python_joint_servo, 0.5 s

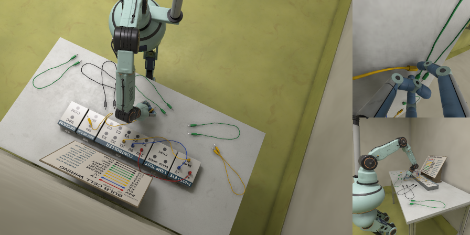R joints -3 49 89 30 62 -149, 433 135 17, -39 42 -82, -54 61 57, 33, tips 0 28 103, 19 11 147, -20 11 147. Torso joints 269. Base. Camera 946 158 1531, -31 8 -95, -9 99 11
arm.servo_j([-0.051, 0.847, 1.556, 0.515, 1.076, -2.607])
arm.gripper.move(0.033)
arm.move_thumb(0.000, 0.028, 0.103)
arm.move_index(0.019, 0.011, 0.147)
arm.move_middle(-0.020, 0.011, 0.147)
torso.move(0.269)
base.move(0.000, 0.000, 0.000)

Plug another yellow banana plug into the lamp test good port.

arm.servo_j([-0.052, 0.863, 1.552, 0.515, 1.058, -2.611])
arm.gripper.move(0.030)
arm.move_thumb(0.000, 0.029, 0.102)
arm.move_index(0.013, 0.008, 0.148)
arm.move_middle(-0.021, 0.011, 0.147)
